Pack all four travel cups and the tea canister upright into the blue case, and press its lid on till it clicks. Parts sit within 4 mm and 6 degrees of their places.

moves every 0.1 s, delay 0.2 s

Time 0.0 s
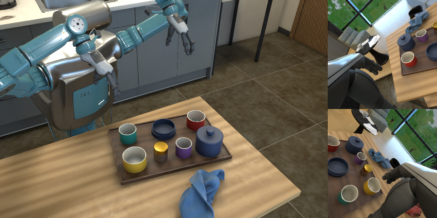C539 R455646461500600500573500432096t515488623i521606624m504606625e384617429 L520642531500600500426500568096t515512623i521394624m504394625e520632608

hold
B499499496
B497498485
B494495471
B491493457
B488491445
B487490437
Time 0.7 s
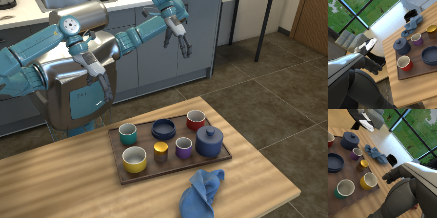C539 R443646456500600500568500426096t515488623i521606624m504606625e370617430 L514642521500600500432500574096t515512623i521394624m504394625e521632597

B486489432
B485489429
B485490430
B486490434
B487491441
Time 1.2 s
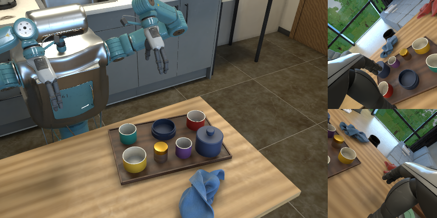C539 R405646447500600500546500411096t515488623i521606624m504606625e328617441 L490642492500600500454500589096t515512623i521394624m504394625e517632563

B489492451
B492494463
B496496476
hold
hold
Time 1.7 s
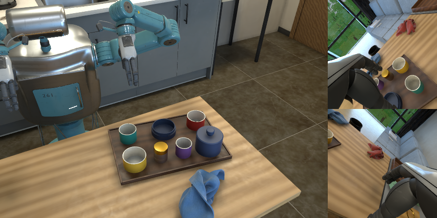C539 R379646447500600500531500405096t515488623i521606624m504606625e302617454 L471642476500600500469500595096t515512623i521394624m504394625e509632542

hold
hold
hold
hold
hold
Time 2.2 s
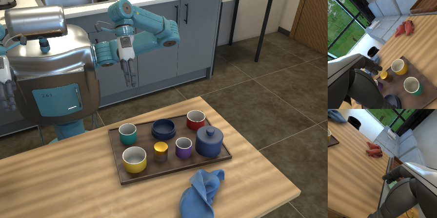C539 R379646447500600500531500405096t515488623i521606624m504606625e302617454 L471642476500600500469500595096t515512623i521394624m504394625e509632542

L501504495t500498501i500502501m500501500
L502509489t500494502i500504501m500502500
L503517480500498500500t500499500i500501500m500501500
L504524471500496500500
L505529465500494500500
L505531462500492500500t500501500
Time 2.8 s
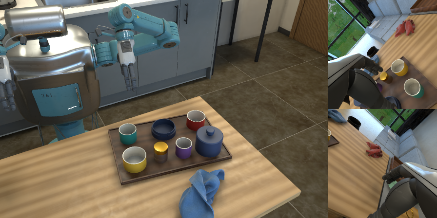C539 R379646447500600500530500405096t515488623i521606624m504606625e302617454 L472648470500600500468500595096t515510624i521397625m504395625e509634538

L506532461499492500500
L506532460499492500500e495503476
L506533460499491500500
L505533460499491500500
L506533460499492500500
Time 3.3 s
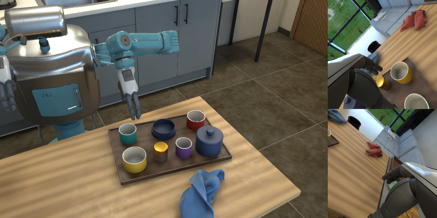C539 R379646447500600500530500405096t515488623i521606624m504606625e302616454 L475664449500600501455499589096t515511623i521396624m504395625e507636525

L506532461500492500500
L506531465500492500500e489506474
L505529470499494499500e489507476
L503522480499496499500
L501515489
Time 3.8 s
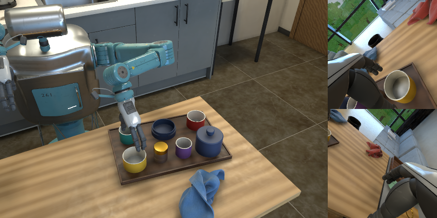C539 R379646447500600500530500405096t515488623i521606624m504606625e302617454 L477682429500600501442499581096t515511623i521396624m504395625e501641511

L500507496
hold
hold
hold
L503504502
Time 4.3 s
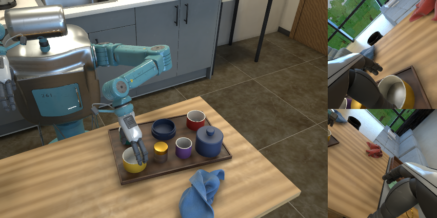C539 R379646447500600500530500405096t515488623i521606624m504606625e302617454 L478687425500600500440500580096t515511623i521396624m504395625e501643508

L505508504
L504512503
L502513501
L500511500
L500507500
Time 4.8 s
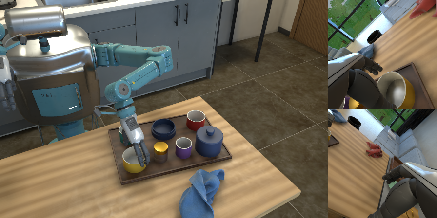C539 R379646447500600500530500405096t515488623i521606624m504606625e302617454 L479692426500600500440500580096t515511623i521396624m504395625e502645509

L500504500
hold
L500500500
hold
Lt500497501i500506501m500503500
Lt500495501i500508501m500505500
Li500507501m500505500
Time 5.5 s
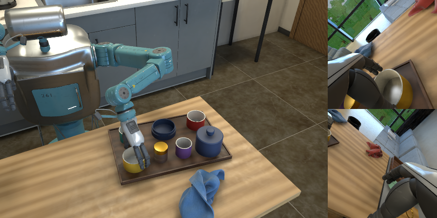C539 R379646447500600500530500405096t515488623i521606624m504606625e302617454 L479694426500600500440500580096t515511623i521396625m504395625e502646509

Lt500495500i500505500m500505500
Lt500496500i500505500m500505500
Lt500496500i500504500m500505500
Lt500495500i500504500m500505500
Lt499500500i500499500m500505500
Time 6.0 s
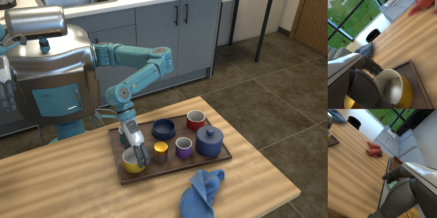C539 R379646447500600500530500405096t515488623i521606624m504606625e302617454 L479694426500600500440500580083t515503624i521407625m504403625e502646509

Lt500501500i500499500m500505500
Lm500505500
Lt500495501i500503500m500501500
Lt500486501i500508501m500502500
Lt500478501i500512501m500504500
Lt500478501i499513501m500507500
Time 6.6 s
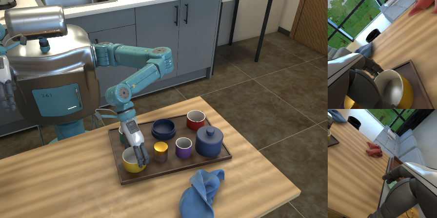C539 R379646447500600500530500405096t515488623i521606624m504606625e302617454 L479694426500600500440500580079t515503624i521408625m504409625e502646509

L500499500
L500494500t501480500i499514500m500508499
L500487501
L501478502
L503469504500499500500e499485505
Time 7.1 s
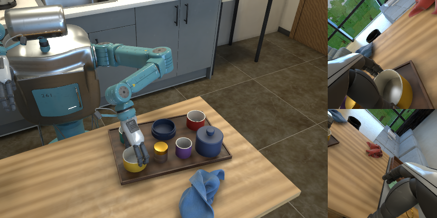C539 R379646447500600500530500405096t515488623i521606624m504606625e302617454 L479691426500600500440500580076t515500625i521409626m504409625e502645510

L506460510500497500500e500480510
L511457519500496500500
L518466531500495500500
L524480540500495500500
L527494545500496500500
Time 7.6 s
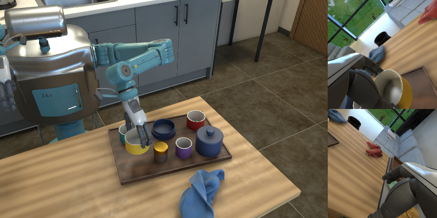C539 R379646447500600500530500405096t515488623i521606624m504606625e302617454 L484672435500600500436500577076t515500625i521409626m504409625e504638517

L528503547500496500500
L528508547501495500500
L527511545501495500500
L524517541501496500500
L521522535501497500500
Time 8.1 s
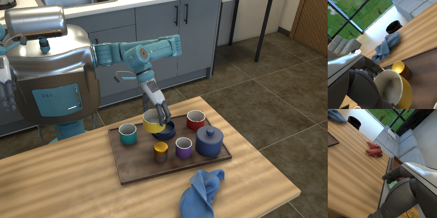C539 R379646447500600500531500405096t515488623i521606624m504606625e302617454 L499673459500600500430501571076t515500625i521409626m504409625e513645540

L513521522
L506517510500499500500
L502510503
hold
hold
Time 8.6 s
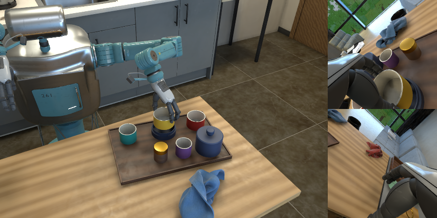C539 R379646447500600500530500405096t515488623i521606624m504606625e302617454 L506683469500600500427500569076t515500625i521409626m504409625e514652553

hold
L499502499500500501500
L499505499499500501500
L499507499
L500509500
L500513500
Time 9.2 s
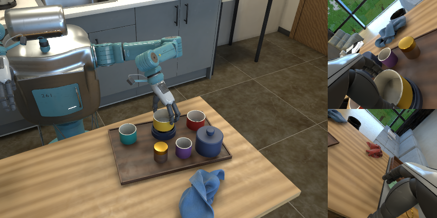C539 R379646447500600500530500405096t515488623i521606624m504606625e302617454 L505685469499600499427500569076t515500625i521409626m504409625e514653553

L500516500
L500514500
L500510500
L500505500
hold
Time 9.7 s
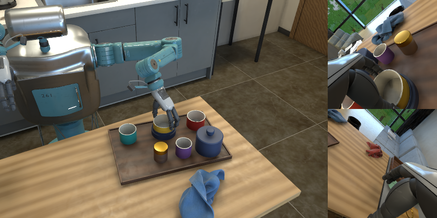C539 R379646447500600500530500405096t515488623i521606624m504606625e302617454 L505692469499600499427500569076t515500625i521409626m504409625e514655554

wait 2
Lt500490501i500506500m500503500
L500499500t499500500i500501500m500501500
Lt500501500i500499500m500499500
L500498500t500501500i500498500m500498500
L500494500t500501500i500498500m500497500
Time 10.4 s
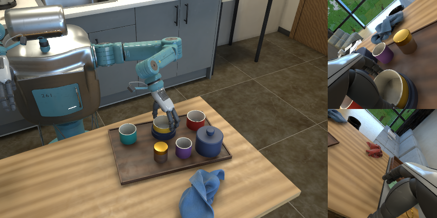C539 R379646447500600500530500405096t515488623i521606624m504606625e302617454 L505692469499600499427500569079t514503624i521408626m504408625e514655554

L501488501t500502500i500497500m500497500
L505481502500499500500t500506500i500496501m500491500
L512477504500498500500t501505500i500495500
L527480509500498500500t501502500i500495500m500495500
L541488514501497500500
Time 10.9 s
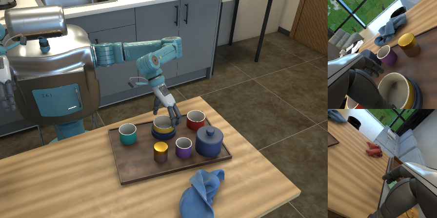C539 R379646447500600500530500405096t515488623i521606624m504606625e302617454 L508684470499600499426500568093t515509624i521402626m504399625e514654555

L549494517501496500500
L550498517500496499500
L546504515500497499500
L539510513500497499500
L525514509
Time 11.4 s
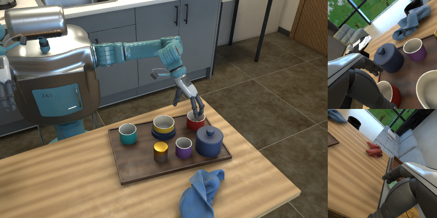C539 R379646447500600500530500405096t515488623i521606624m504606625e302617454 L532681478499600500423500563095t515508624i521399626m504398625e513657563

L511514504
L503509501
hold
hold
hold
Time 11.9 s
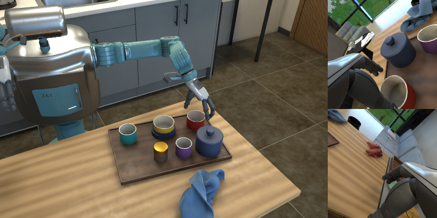C539 R379646447500600500530500405096t515488623i521606624m504606625e302617454 L539687480500600500422501562095t515508624i521399626m504398625e513658566

L499506500t500495500i500503500m500505500
L498511500
L499512500t500496500i500503500m500505500
L500510500t500496500i500503500m500505500
Lt500496500i500503500m500505500
L500502500t500496500i500503500m500505500
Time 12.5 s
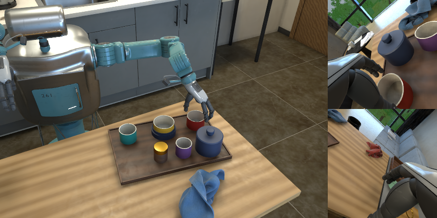C539 R379646447500600500530500405096t515488623i521606624m504606625e302617454 L538691480500600500421501562085t515503625i521403626m504404625e512659567

Lt500496500i500503500m500505500
Lt500496500m500505500
Lt500496500i500503500m500505500
Lt499501500m501500500
Li500502500
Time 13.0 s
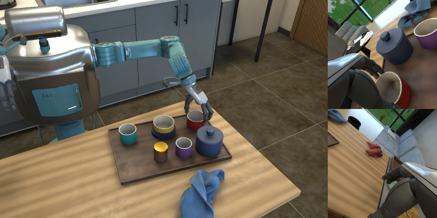C539 R379646447500600500530500405096t515488623i521606624m504606625e302617454 L538692480500600500422501562073t516497625i521407626m504411625e512659567

Li500503500
Lt500501500
L500499500m499500500
L500494500t500498500i500499500m499501500
L499487500t500489501i500504500m500504500
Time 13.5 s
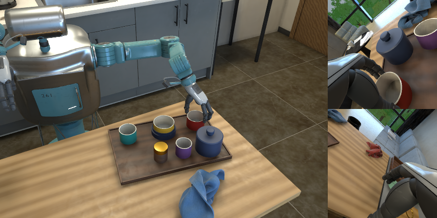C539 R379646447500600500530500405096t515488623i521606624m504606625e302617454 L538692480500600500422501562073t515499625i521411626m505411625e512659567

L497478499500501500500t501482500i500510500m500506499
L493470497t501480499i500512499m500507499
L481465493501502500500t500505499i500499499m500502500
L468466490501503500500t499506500i500500499m500504501
L474479492t499501500i500505500m500504501
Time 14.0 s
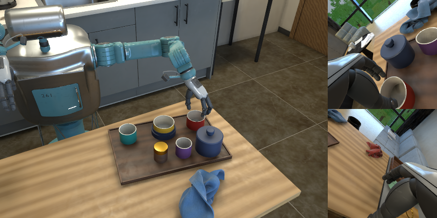C539 R379646447500600500530500405096t515488623i521606624m504606625e302617454 L536681479500600500422500563046t516481625i521421625m504417625e513657563

L490493496500501500500t500496499i500505500m500505500
Lt500495500i500504501m500505500
L500501500t500496500i500504500m500505500
Lt500496500i500505500m500505500
Lt500496500i500505500m500505500
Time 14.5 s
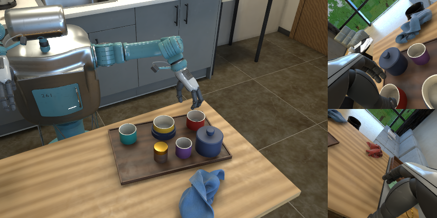C539 R379646447500600500531500405096t515488623i521606624m504606625e302617454 L528674476500600500424500565045t515483624i521424626m504423625e514655559

L500500500t500496500i500505500m500505500
Lt500496500i500505500m500505500
Lt500496500i500505500m500505500
Lt500496500i500505500m500505500
Lt500496500i500505500m500505500
